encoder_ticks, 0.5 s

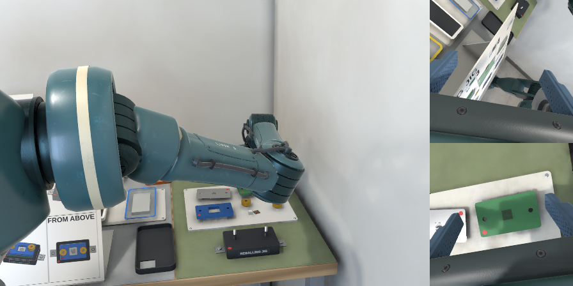R joints 31 59 -25 64 -114 58 -8, 549 -564 902, 50 -3 -87, -5 -100 1, 110. L joints 73 33 -45 102 -72 87 5, 426 35 1212, -10 -73 -68, -87 -26 41, 110. Torso joints 464. Base. Camera -497 -271 1435, 91 -17 -37, -20 -98 -4
2405,2715,1764,2781,748,2703,1952,110,2880,2423,1535,3206,1229,3039,2101,110,464,0,0,2048

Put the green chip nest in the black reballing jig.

2383,2703,1765,2756,755,2664,1935,110,2880,2423,1535,3206,1229,3039,2100,110,464,0,0,2048
